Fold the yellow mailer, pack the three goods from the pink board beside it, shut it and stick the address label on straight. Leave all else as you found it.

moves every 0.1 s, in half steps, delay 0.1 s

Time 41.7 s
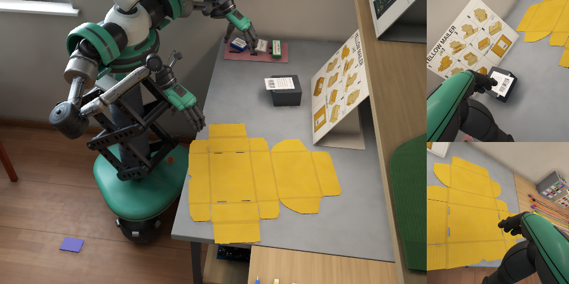C544 R479748534500600500586500448096t515488623i521606624m504606625r487607622l472604602e386737519 L524743639499600500415499552096t515512623i521394624m504394625r488393622l472396602e507745721

hold
R500494500 L499494502
R499480502e494476501 L499480502e496482502
R497462500498500499500e489454504 L497464500498500499500e492464504
R497446500e488438506 L497448500e489448504
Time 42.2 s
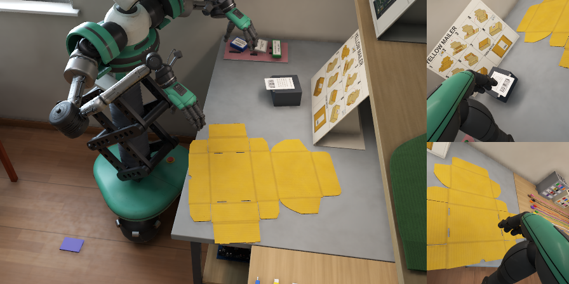C544 R479745534500600500586500449096t515488623i521606624m504606625r487607622l472604602e386736519 L524741639499600500415499552096t515512623i521394624m504394625r488393622l472396602e507744721

R496444502e492440507 L496444502e493448499
R499444502e495442506 L499444502e493448499
R500450500e495446506 L500452500e492450501
R501458498e492450507 L503458500e490454502
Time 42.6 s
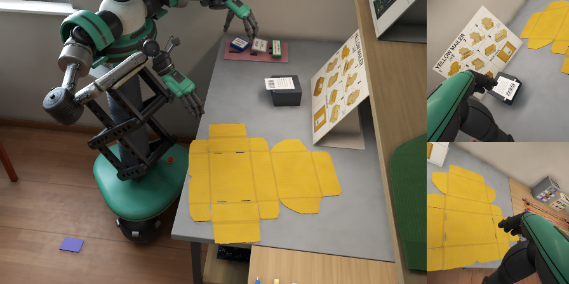C544 R479734534501600499586499449096t515488623i521606624m504606625r487607622l472604602e384723520 L523729639500600499415500552096t515512623i521394624m504394625r488393622l472396602e506734721

R500460500e492452507 L503458500e490456502
R500460500e493452505 L500458500e492456501
R500460500e495454506 L498460499e492458501
R501458498e495452506 L500460500e492456501
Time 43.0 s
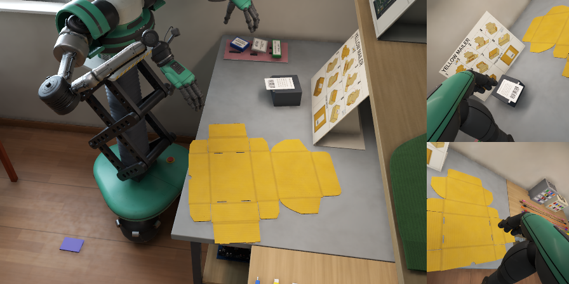C544 R479725534501600499586499449096t515488623i521606624m504606625r487607622l472604602e383713521 L524721639500600499415500552096t515512623i521394624m504394625r488393622l472396602e504724721

R503460500e495452506 L501460498e492456501
R501468498e493452505 L503466500e489458504
R500482500502500501500e492464504 L500480500502500501500e489470504
L500494500e495488503
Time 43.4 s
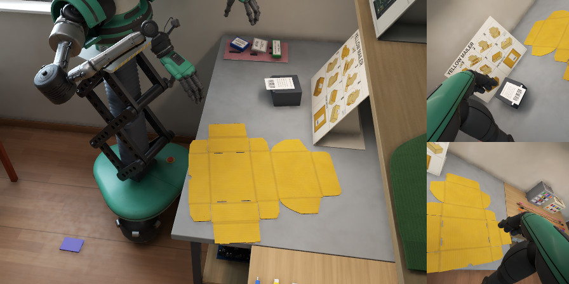C544 R479718534500600499586499449096t515488623i521606624m504606625r487607622l472604602e382703522 L524713639500600499415500552096t515512623i521394624m504394625r488393622l472396602e502716721

L500502500
hold
hold
hold
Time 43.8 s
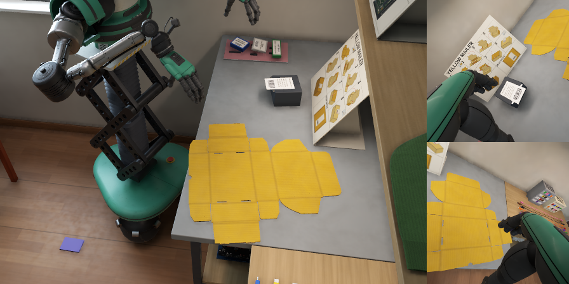C544 R479718534500600500586500449096t515488623i521606624m504606625r487607622l472604602e382701522 L524714639499600500415499552096t515512623i521394624m504394625r488393622l472396602e501714722

hold
B501496502
B503489506
B505479511
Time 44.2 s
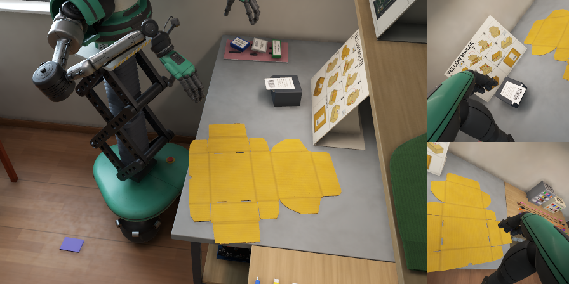C544 R479718534500600500586500449096t515488623i521606624m504606625r487607622l472604602e382701522 L524713639499600500415499552096t515512623i521394624m504394625r488393622l472396602e501714721

B508470515
R498502490 B511461520
B513454524
B515447528
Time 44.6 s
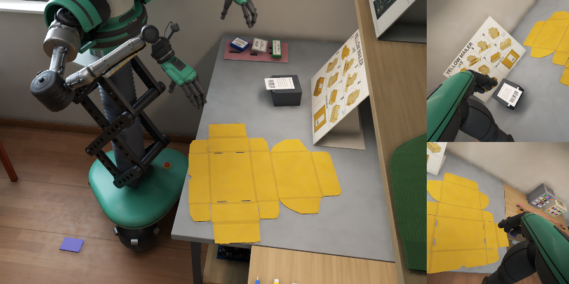C544 R481718525500600500588500453096t515488623i521606624m504606625r487607622l472604602e384701510 L520713631499600500412499548096t515512623i521394624m504394625r488393622l472396602e495714714

B516442530
B518436533
B519433535
B521429537
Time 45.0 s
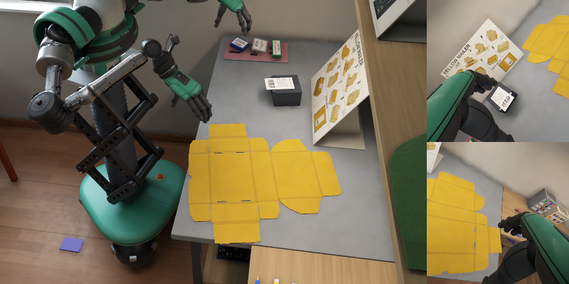C544 R484718507500600500592500461096t515488623i521606624m504606625r487607622l472604602e389701486 L515713617499600499408499540096t515512623i521394624m504394625r488393622l472396602e483714698

B521428538
B521428538
B521429537
B520431536
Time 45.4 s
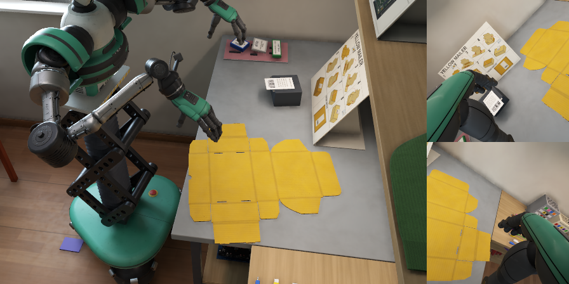C544 R491718486500600500596500471096t515488623i521606624m504606625r487607622l472604602e398701456 L510713599499600500405499530096t515512623i521394624m504394625r488393622l472396602e469714677

B519434535
B518439532
B516444529
B514451526
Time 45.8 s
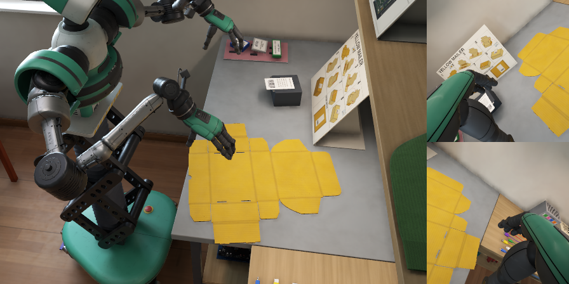C544 R499718469500600500598500480096t515488623i521606624m504606625r487607622l472604602e410701429 L507713582499600500402499521096t515512623i521394624m504394625r488393622l472396602e459714656

B511458522
B509466517
B506475513
B504484509
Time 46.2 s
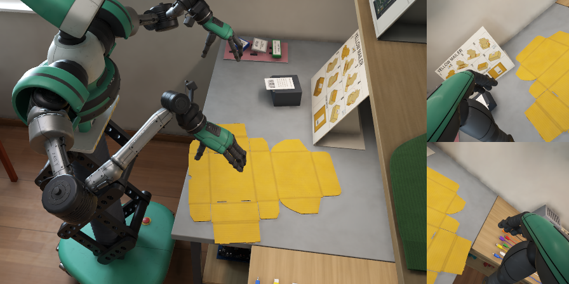C544 R505718458500600500599500486096t515488623i521606624m504606625r487607622l472604602e419701411 L506713572499600500401499515096t515512623i521394624m504394625r488393622l472396602e453714641

hold
hold
hold
hold
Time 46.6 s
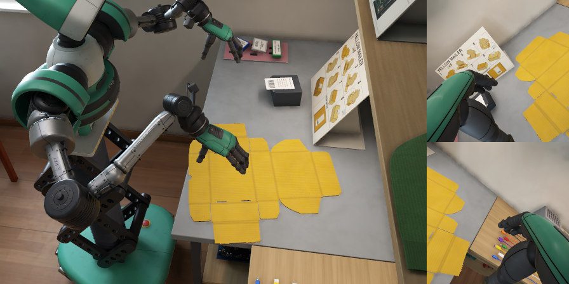C544 R506718457500600500599500487096t515488623i521606624m504606625r487607622l472604602e421701408 L506713571499600500401499514096t515512623i521394624m504394625r488393622l472396602e452714638

hold
hold
hold
hold
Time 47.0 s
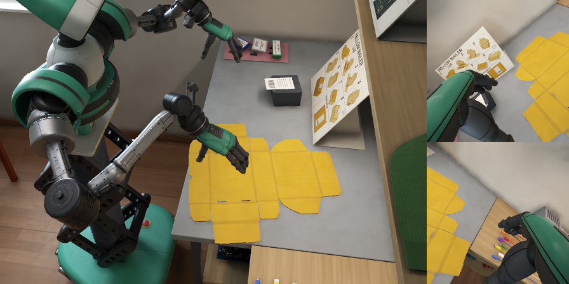C544 R506718457500600500599500487096t515488623i521606624m504606625r487607622l472604602e421701408 L506713571499600500401499514096t515512623i521394624m504394625r488393622l472396602e452714638

hold
hold
Rt518509502i501507497m500503500r500501500
Rt548539497i502520490m500516497r499508497l499502499
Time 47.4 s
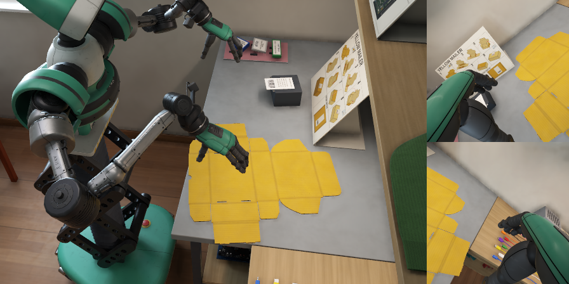C544 R506718457500600500599500487096t516488623i521606624m504606625r487607622l472604602e421701408 L506713571499600499401499514096t515512623i521394624m504394625r488393622l472396602e452714638

Rt559569479i504529482m500529491r498521491l496506496
Rt536588459i505531476m500537482r497526486l492512490
Rt498578456i504519482m501529481r496526482l491514488
Rt481549471m501514489r497516486l492513487
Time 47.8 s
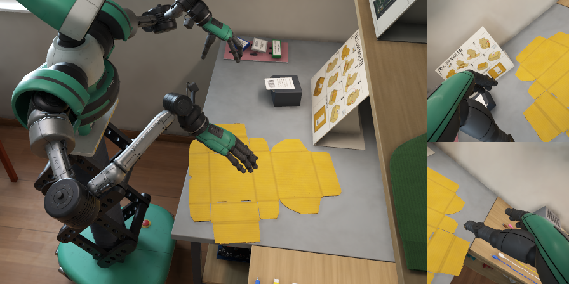C544 R506718457500600500599500487057t580568596i526638603m504642612r485631610l467612597e421701408 L506713571499600500401499514096t515512623i521394624m504394625r488393622l472396602e452714638

Rt482522487m500507493r498509491
Rt489508496i500503496r499505495
Rt494504499l499502497
Rr500501499 Lt500503499i500496498m500498499
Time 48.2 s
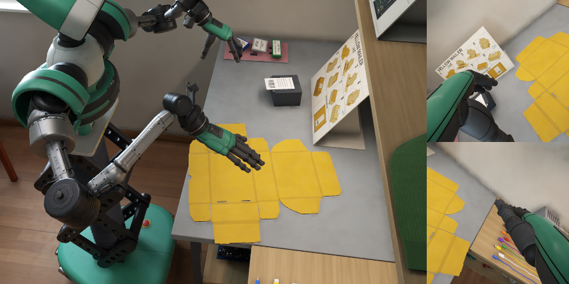C544 R506718457500600500599500487029t558602575i527640601m504653602r482645598l461621588e421701408 L506713571499600500401499514096t515512623i521394624m504394625r488393622l472396602e452714638

Lt500511495i500486493m500492496r500495498l500498499
Lt500518489i500481488m500485491r500489494l499493495
Rt501500500 Lt500520485i500480486m500484489r500481487l498485488
Rt500500499 Li500487488m500485488l498484485
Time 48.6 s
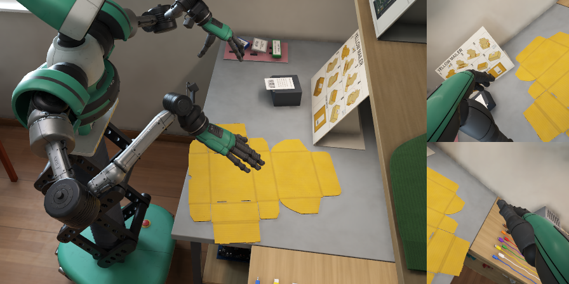C544 R506718457500600500599500487028t556604575i526641601m504653602r482645598l461620589e421701408 L506713571499600499401499514096t515526616i521380617m504383619r487385618l472392600e452714638

Rt501500500 Lt500507493m500490491r500492493l499488489
Rt499500500 Lr500493494
Ll499496495
Ll499497496
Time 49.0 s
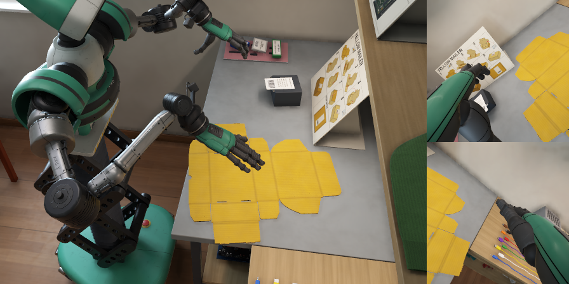C544 R506718457500600500599500487029t557603574i526641601m504653602r482645597l461620589e421701408 L506713571499600499401499514096t515536606i521371608m504370608r487371606l470378587e452714638

R500502503502500501500t498501500
R500506510507500503500
R502512520515502504500
R505518532523504506500
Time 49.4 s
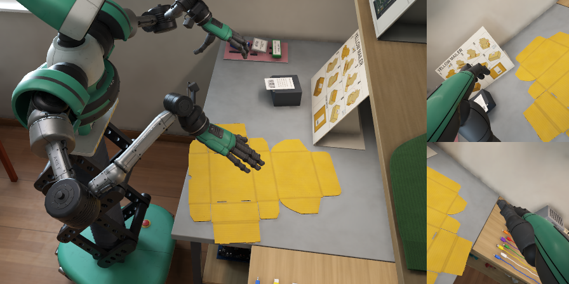C544 R506719458499600503599502487028t555604575i526641601m504653602r482645597l461620589e422702408 L506713571499600500401499514096t515536606i521371607m504370608r487369605l469375583e452714638

R506524543532504511500e506510505
R505528555542506515500e508510506
R504528565549510519500e509512508
R504528575558514524500e511516509
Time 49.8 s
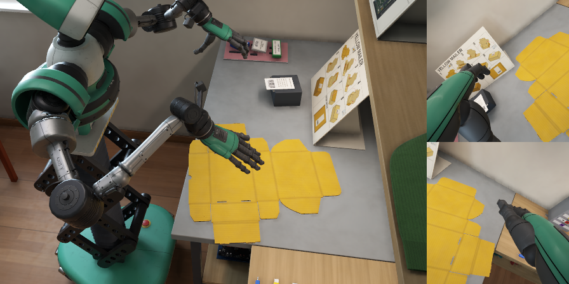C544 R507724469491596527598513485028t555604575i526641601m504653602r482645597l461620589e423704409 L506713571499600499401499514096t515536606i521371607m504370608r487369605l469375583e452714638

R505524581564518529500e512520510
R506518585572522535500e513524513
R511510586579528543500e513528516
R519500585584536549500e515528517
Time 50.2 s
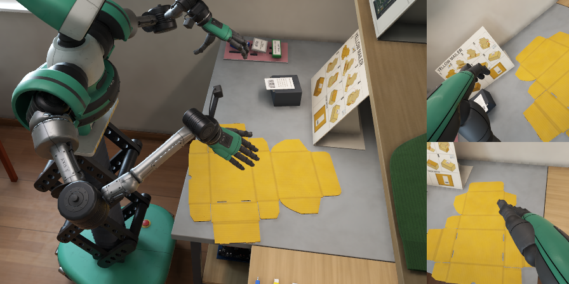C544 R507727487479570569590541485028t555604575i526641601m504653602r482645597l461620589e426708411 L506713571499600500401499514096t515536606i521371607m504370608r487369605l469375583e452714638

R527496578586542559500e513532518
R539492567590546567500e514534521
R554490551592550577500e511536524
R569496532595554586500e510538526
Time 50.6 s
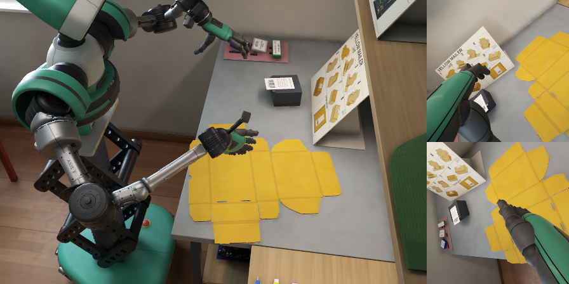C544 R514724503488508599560580501028t555604575i526641601m504653602r482645597l461620589e429714415 L506713571499600499401499514096t515536606i521371607m504370608r487369605l469375583e452714638

R582512512596558595500e509542528
R594532491597562603500e506544528
R601562471597564609500e505544529
R600594452598566615500e502544532
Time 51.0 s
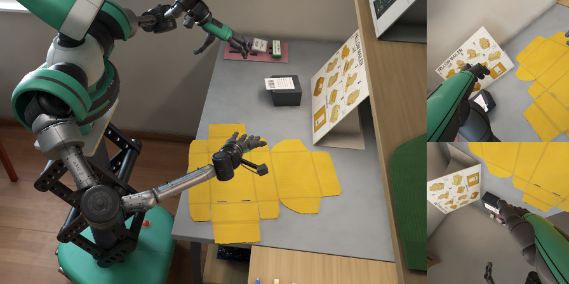C544 R534725504542454578509588547028t555604575i526641601m504653602r482645597l461620589e432722421 L506713571499600500401499514096t515536606i521371607m504370608r487369605l469375583e452714638

R589632441598568620500e501544534
R571668434599570623500e498544537
R552660442592568612500e503532531
R541600461577566593500e515508520
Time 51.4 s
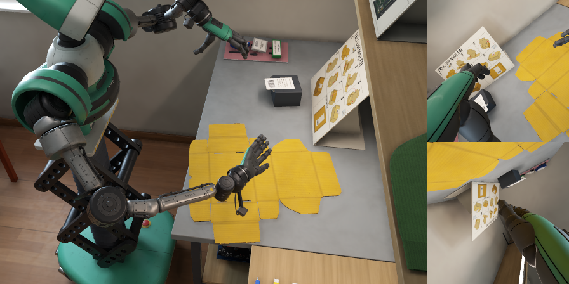C544 R553754490597483516490532594028t555604575i526641601m504653602r482645597l461620589e432731428 L506713571499600500401499514096t515536606i521371607m504370608r487369605l469375583e452714638

R532546479561562577500
R518528491551556574500
R496538499545552575500e528476507
R472544509540548578500e527478508
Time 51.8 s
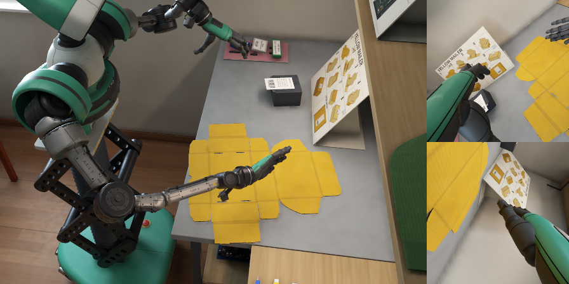C544 R558768484590539479526493596028t555604575i526641601m504653602r482645597l461620589e436731431 L506713571499600500401499514096t515536606i521371607m504370608r487369605l469375583e452714638

R450552521537542581500e524482512
R436544528531538579500e525482510
R463514504524538563500e521494519
R498490470517542542500e516510528
